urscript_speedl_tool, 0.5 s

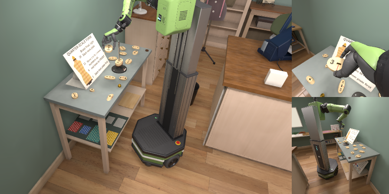R -222 721 1412, -4 91 -42, -100 -5 1, 34, tips 16 13 125, 15 79 125, 6 44 63, -10 43 56. Base. Camera 1811, 4 64 77, 100 -6 0

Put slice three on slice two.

speedl(in_tool([0.000, 0.000, 0.000, 0.00, 0.00, 0.00]), a=5)
rq_move(204)
set_thumb([0.000, 0.000, 0.000])
set_index([0.000, 0.000, 0.000])
set_middle([0.000, 0.000, 0.000])
set_ring([0.000, 0.000, 0.000])
set_base([0.000, 0.000, -0.544])
